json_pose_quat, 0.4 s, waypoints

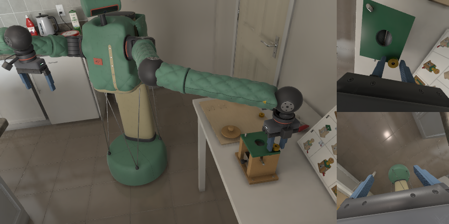R 684 0 361, 0 0 -100, 0 -100 0, 110. L 669 952 160, 0 0 -100, -42 91 0, 38. Base. Camera 1396 777 824, -77 -25 -58, -25 97 -8
{"right": {"position": [0.684, 0.000, 0.361], "rotation": [0.001, 1.000, 0.000, -0.001], "gripper": 0.110}, "left": {"position": [0.669, 0.952, 0.160], "rotation": [0.003, 0.218, -0.976, 0.001], "gripper": 0.038}, "base": [0.000, 0.000, 0.000]}

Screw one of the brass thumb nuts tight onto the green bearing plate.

{"right": {"position": [0.684, 0.001, 0.361]}, "left": {"position": [0.668, 0.952, 0.160], "rotation": [0.003, 0.620, -0.784, 0.002]}}
